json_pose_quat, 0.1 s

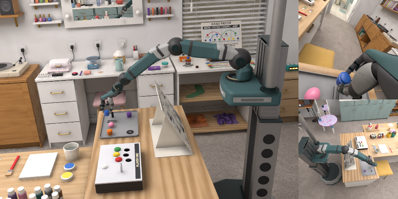R 818 -35 84, 5 16 -99, 95 -30 0, 17, tips 15 24 125, 15 68 125, 7 45 62. Base. Camera 365 1611 899, 11 -91 -41, -99 -9 -5
{"arm": {"position": [0.818, -0.035, 0.084], "rotation": [0.050, -0.802, -0.591, -0.070], "gripper": 0.017, "thumb": [0.015, 0.024, 0.125], "index": [0.015, 0.068, 0.125], "middle": [0.007, 0.045, 0.062]}, "base": [0.000, 0.000, 0.000]}

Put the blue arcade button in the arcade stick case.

{"arm": {"position": [0.795, 0.016, 0.089], "rotation": [0.053, -0.782, -0.617, -0.068], "gripper": 0.002, "thumb": [0.016, 0.032, 0.123], "index": [0.016, 0.061, 0.124]}}
